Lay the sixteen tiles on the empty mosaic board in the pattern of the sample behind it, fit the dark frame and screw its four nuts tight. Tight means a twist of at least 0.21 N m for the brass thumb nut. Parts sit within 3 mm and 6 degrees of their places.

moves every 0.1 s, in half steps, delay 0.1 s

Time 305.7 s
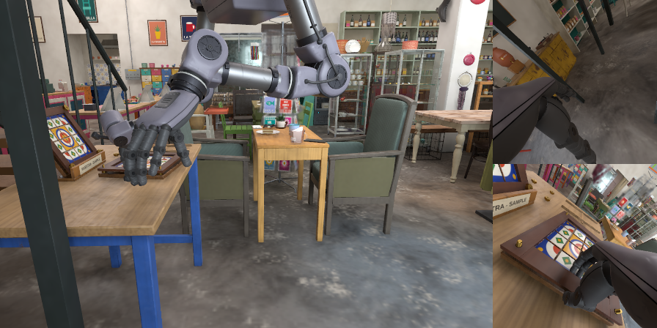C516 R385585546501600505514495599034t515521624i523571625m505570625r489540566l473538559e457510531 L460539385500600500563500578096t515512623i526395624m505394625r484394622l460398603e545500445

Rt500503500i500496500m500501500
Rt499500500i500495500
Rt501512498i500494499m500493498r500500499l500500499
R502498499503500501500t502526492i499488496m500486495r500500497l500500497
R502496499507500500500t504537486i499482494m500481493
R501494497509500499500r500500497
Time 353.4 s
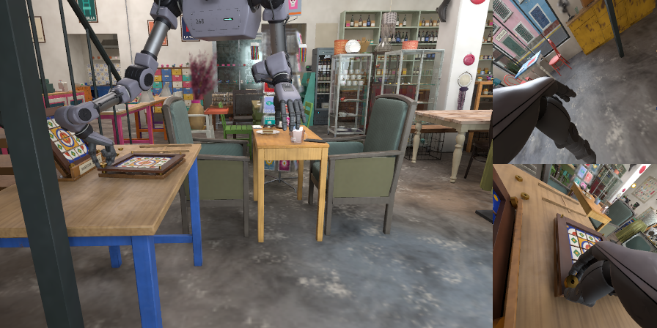C516 R356581550500600500563500578023t515526625i522565626m505563626r489540566l473538560e390500583 L528539512500600500480500598096t515512623i526395624m505394625r484394622l460398603e537500616

Rt501511497i499492498m500497498r500500498l500500498
Rt502516495i499490497m500496497r500500497
Rt502517495i499490497m500494497l500500497
R502500499500504500500t501514496i499491497m500495498r500500497
R502500499500522500500r500500497l500500498
R503500501500546500500l500500498
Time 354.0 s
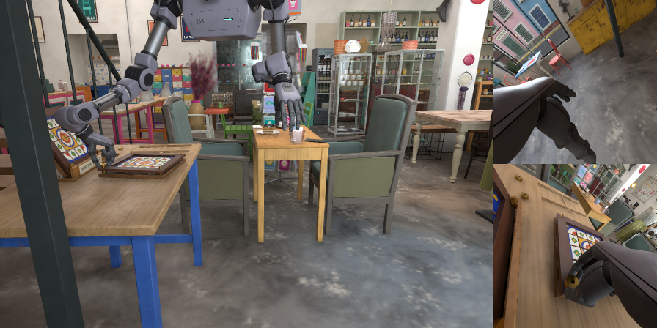C516 R356581550500600500565500576020t515528624i522564626m505563625r489540562l473538556e389500584 L528539512500600500480500598096t515512623i526395624m505394625r484394622l460398603e537500616

R503500501500576500500r500500497l500500498
R503502501500598500500
R503502501499610498500r500501497l500501498
R502500499499614498500t502516496m500495498l500501498
R502500499497612499500r500501498l500501498
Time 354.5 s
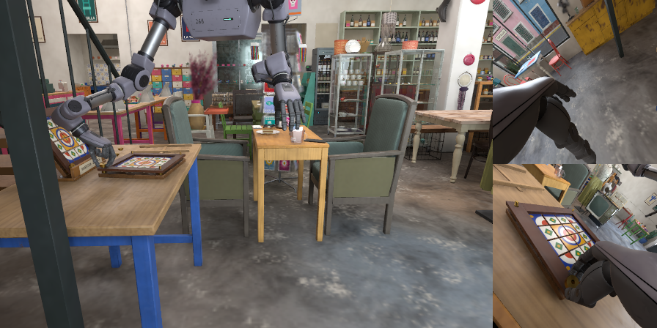C516 R356582550499600501600501509020t514528624i522563626m505563625r488541558l473538554e380500601 L528539512500600500480500598096t515512623i526395624m505394625r484394622l460398603e537500616

R502502499497610499500t503516496r500501498l500501498
R502502499497612499500i499491498
R502502499497614499500
R502502499497614499500
R500502500497612502500
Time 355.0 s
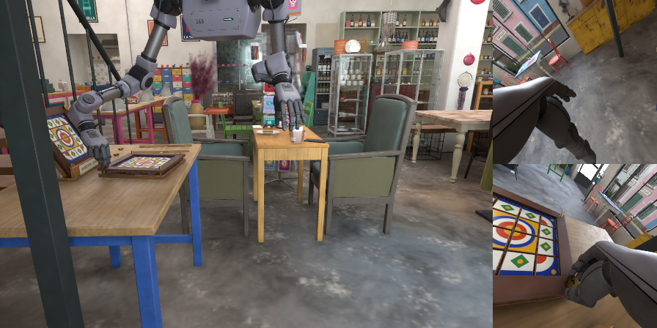C516 R356582550500600501562501421020t514528624i522563626m505563625r488542556l472539551e380500630 L528539512500600500480500598096t515512623i526395624m505394625r484394622l460398603e537500616

R500502500497608502500
R503502501497604502500
R502502499498602501500
R502500499499598503500
R502502499501598504500
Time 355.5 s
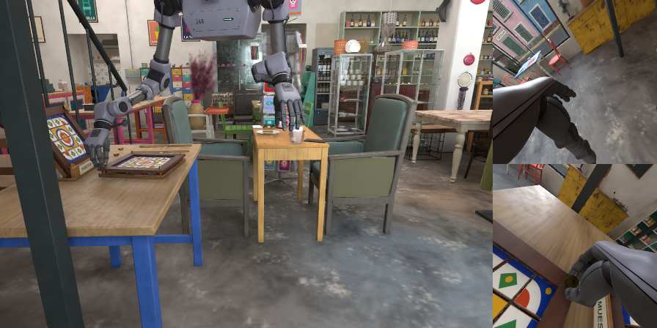C516 R356582550502600500473501404020t514528624i522563626m505563625r488542556l472539551e400504639 L528539512500600500480500598096t515512623i526395624m505394625r484394622l460398603e537500616

R502502499501600504500
R502502499501602504500
R502502499501608502500t504516496i499491497m500494498r500501500l500501499
R500502500501612502500
R501502502502614503500
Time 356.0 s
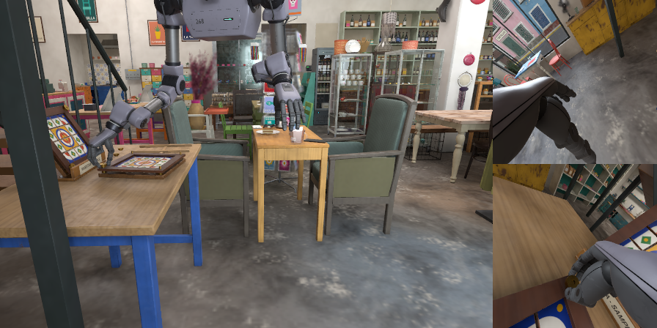C516 R356582550502600499407501462020t514528624i522563626m505563625r488542556l472540551e416510627 L528539512500600500480500598096t515512623i526395624m505394625r484394622l460398603e537500616

R503500501502614503500
R502500499503612501500
R502502499503614501500
R502500499504614499500
R502500499504612499500
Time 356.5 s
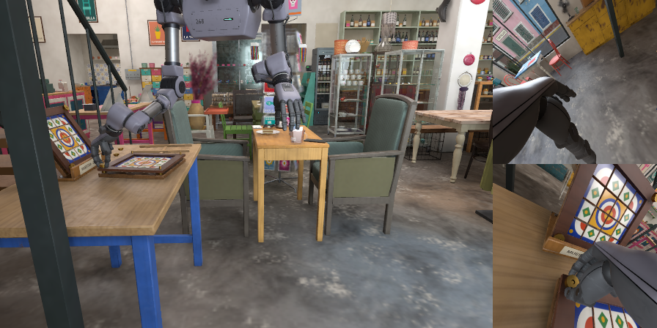C516 R356582551500600498419501558020t515529625i522564626m505563625r488543556l472540550e414510602 L528539512500600500480500598096t515512623i526395624m505394625r484394622l460398603e537500616

R502500499504612499500
R502500499502610499500
R502500499502606499500
R502500499502588499500
R502500499503556498500
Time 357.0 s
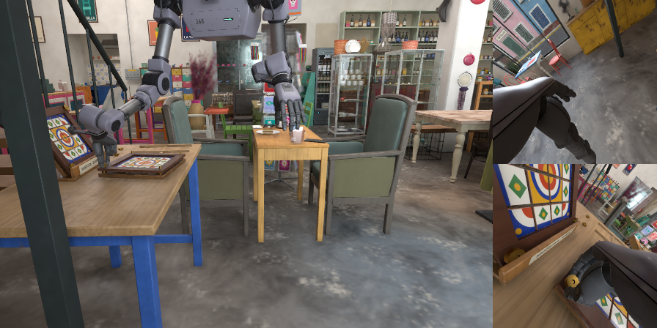C516 R356582550499600499501501600020t516529625i522564626m505563625r488543556l472540550e400504585 L528539512500600500480500598096t515512623i526395624m505394625r484394622l460398603e537500616

R502500499501526497500
Rt502513496m500495498
Rt502511497i499491498m500496499
R500500500502500499500t502512497
Rt502514496i499490497m500495498
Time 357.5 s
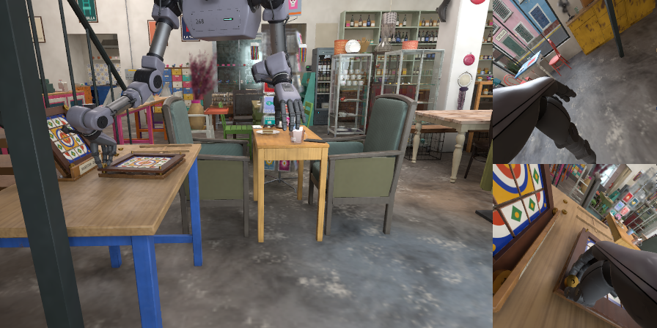C516 R356582550500600500519500598020t516529624i522564626m505563625r488543556l472540550e398503583 L528539512500600500480500598096t515512623i526395624m505394625r484394622l460398603e537500616

Rt502515496m500494498
Rt501508498i499494498m500497499
Rt500501500i500499500m500499500
Rt500499500i500501500m500501500
Ri500501500m500501500
Rt500499500i500501500m500502500
Ri500501500
Rt500496500i500505500m500505500
Rt500493500i501510499m500507500r500498504l500498504
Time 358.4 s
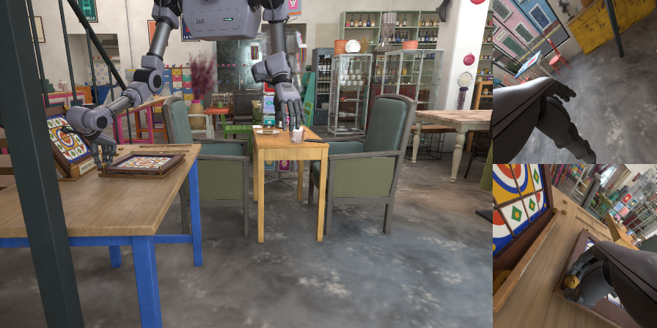C516 R356582550500600500519500598026t516526625i522567626m505566626r488543556l472540550e398503583 L528539512500600500480500598096t515512623i526395624m505394625r484394622l460398603e537500616

Rt500493500i501508499m500508500r500499505l501497505
Rt500496500m500505500r500499505l501498506
Ri500501500r500499506l500499505
Rt499500500i500499500l500500504
Rr500499504
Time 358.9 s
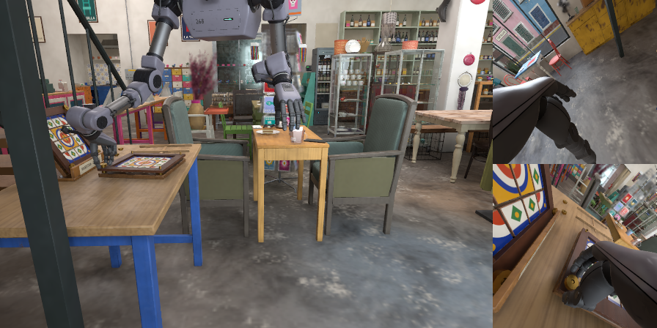C516 R356582550500600500519500598040t515519625i523575625m505574626r489541564l473537558e398503583 L528539512500600500480500598096t515512623i526395624m505394625r484394622l460398603e537500616

hold
R500496500498498501500
R497488502500492500500
R487478509500480500500
R466464521500464500500
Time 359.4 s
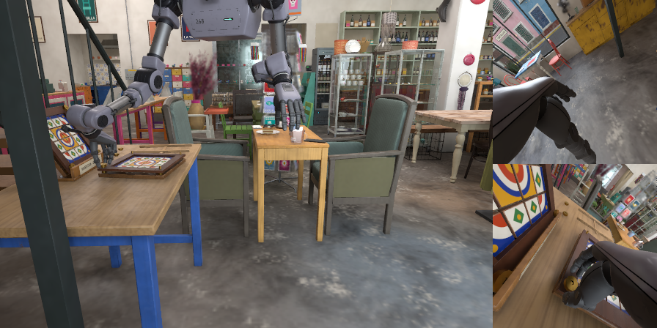C516 R355579551500600500512500599040t515520625i523574625m505574626r489540566l473537559e399504585 L528539512500600500480500598096t515512623i526395624m505394625r484394622l460398603e537500616

R442450536500452500500
R425444553500446500500
R421448565501450502500
R435458575501462502500
R461474579500478500500
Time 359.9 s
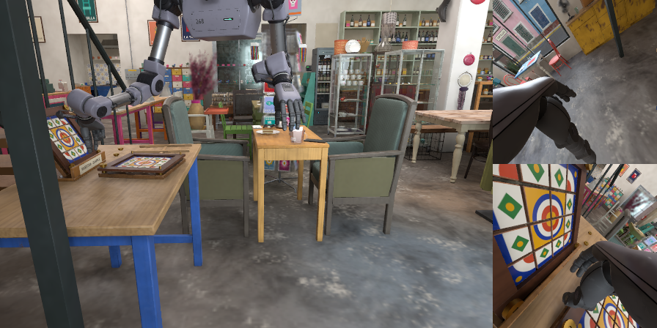C516 R338567564500600500472500596040t515520625i523574625m505574626r489540566l473537559e393507605 L528539512500600500480500598096t515512623i526395624m505394625r484394622l460398603e537500616

R486488584500490500500
R508496588
R525500592
R532500592500500500500
R534502590
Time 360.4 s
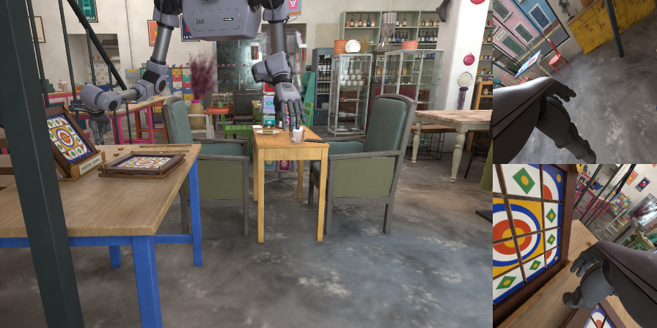C516 R340565587499600500467500594040t515520625i523574625m505574626r489540566l473537559e392504631 L528539512500600500480500598096t515512623i526395624m505394625r484394622l460398603e537500616

R528502589
R519500586
R511500574
R507502560
R502504539
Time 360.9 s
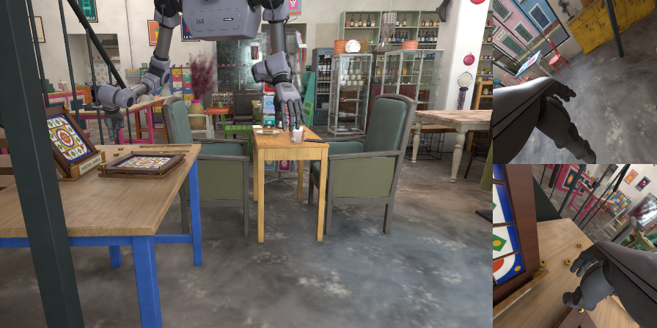C516 R345566607500600500467500594040t515520625i523574625m505574626r489540566l473537559e390495653 L528539512500600500480500598096t515512623i526395624m505394625r484394622l460398603e537500616

R500506522
R500508507
hold
hold
hold
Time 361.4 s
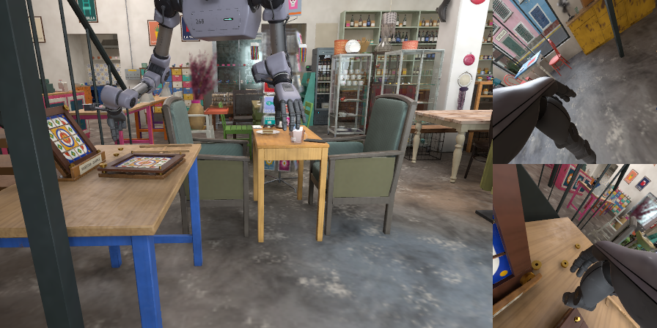C516 R345567610500600500467500594040t515520625i523574625m505574626r489540566l473537559e390494655 L528539512500600500480500598096t515512623i526395624m505394625r484394622l460398603e537500616

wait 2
B498502502
B491507510
B480514521
R505502504 B467521534
B457527544
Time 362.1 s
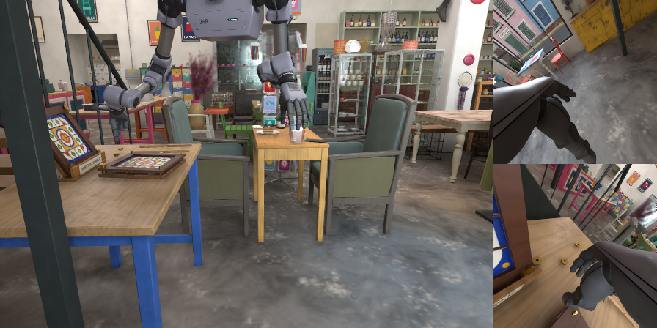C516 R352567608500600500462500593040t515520625i523574625m505574626r489540566l473537559e394494656 L540539520500600500475500597096t515512623i526395624m505394625r484394622l460398603e543501625

B450531551
B446533554
B445534556
B446534555
B452530549
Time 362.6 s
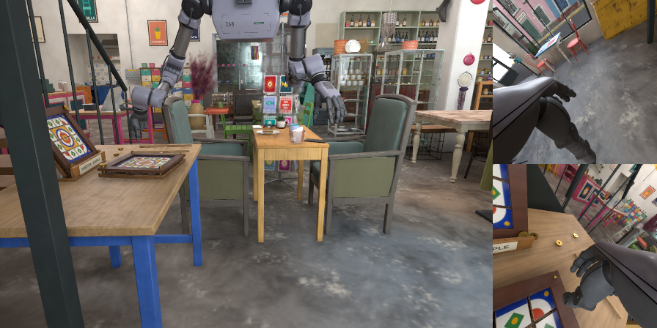C516 R378567607500600500445500584040t515520625i523574625m505574626r489540566l473537559e410494661 L579539557500600500457500590096t515512623i526395624m505394625r484394622l460398603e562500659

B459526542
B470519531
B481512520
B492505509
hold
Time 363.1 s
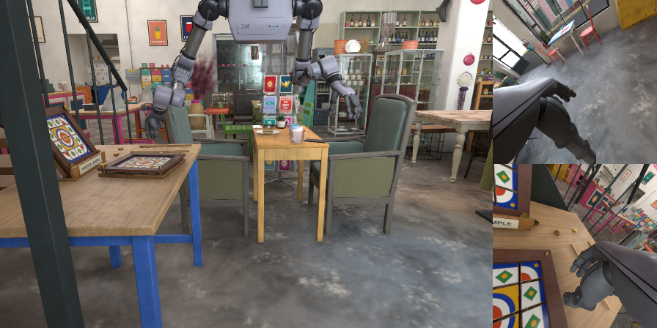C516 R390567608500600500437500578040t515520625i523574625m505574626r489540566l473537559e417494665 L596539578500600500448500585096t515512623i526395624m505394625r484394622l460398603e569500678

hold
hold
hold
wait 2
R500502500 L500502500
R500512500e500512500 L500510500e500510500
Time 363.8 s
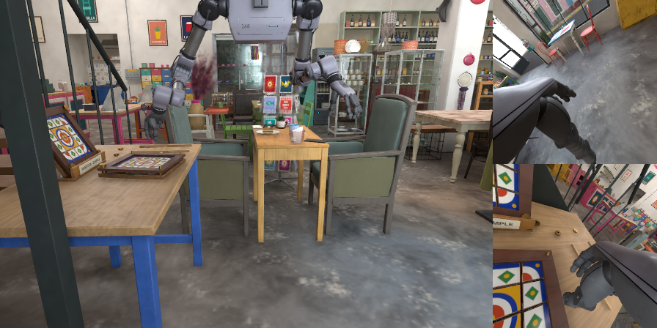C516 R390567607500600500437500578040t515520625i523574625m505574626r489540566l473537559e417494664 L596539577500600500448500585096t515512623i526395624m505394625r484394622l460398603e568500678

R500524500e500524500 L500524500e500524500
R500530500e498532501 L500532500e500534500
R500522500e498524501 L500524500e500526500
R500510500
hold
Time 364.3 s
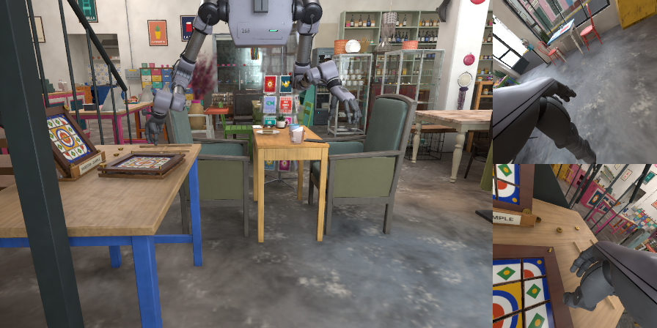C516 R390572607500600500437500578040t515520625i523574625m505574626r489540566l473537559e417499665 L596544577500600500448500585096t515512623i526395624m505394625r484394622l460398603e568506678

hold
hold
R487500506500494500500
R471500514500486500500
R444500528500470500500
